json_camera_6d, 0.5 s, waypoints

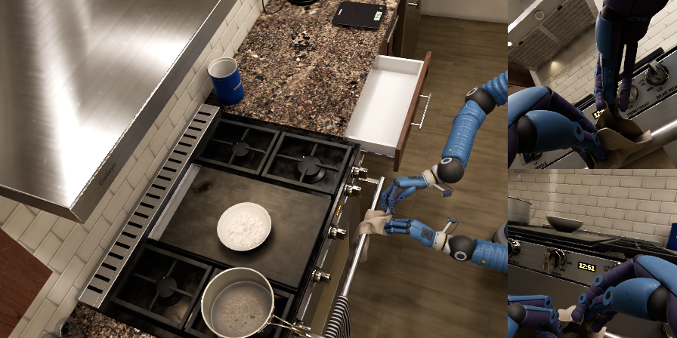R 477 144 1643, -42 85 33, -89 -45 1, 0, tips 9 46 141, 22 37 139, 6 54 148, -11 41 138. L 480 200 1659, -63 2 78, 68 50 54, 0, tips 9 -36 143, 16 -45 143, 5 -50 145, -11 -42 138. Camera 2310, -17 -59 -79
{"right": {"position": [0.477, 0.144, 1.643], "rotation": [-0.156, 0.288, -0.945, -0.893, -0.449, 0.011], "gripper": 0.000, "thumb": [0.009, 0.046, 0.141], "index": [0.022, 0.037, 0.139], "middle": [0.006, 0.054, 0.148], "ring": [-0.011, 0.041, 0.138]}, "left": {"position": [0.480, 0.200, 1.659], "rotation": [0.376, -0.866, 0.329, 0.678, 0.499, 0.539], "gripper": 0.000, "thumb": [0.009, -0.036, 0.143], "index": [0.016, -0.045, 0.143], "middle": [0.005, -0.050, 0.145], "ring": [-0.011, -0.042, 0.138]}}

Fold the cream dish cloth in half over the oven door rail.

{"right": {"position": [0.452, 0.105, 1.634], "rotation": [-0.325, 0.221, -0.919, -0.918, -0.307, 0.250], "gripper": 0.000, "thumb": [0.017, 0.071, 0.136], "index": [0.019, 0.030, 0.135], "middle": [0.005, 0.034, 0.138], "ring": [-0.011, 0.041, 0.138]}, "left": {"position": [0.467, 0.169, 1.647], "rotation": [0.329, -0.881, 0.340, 0.821, 0.445, 0.358], "gripper": 0.000, "thumb": [0.017, -0.066, 0.138], "index": [0.018, -0.028, 0.134], "middle": [0.005, -0.036, 0.138], "ring": [-0.011, -0.043, 0.138]}}
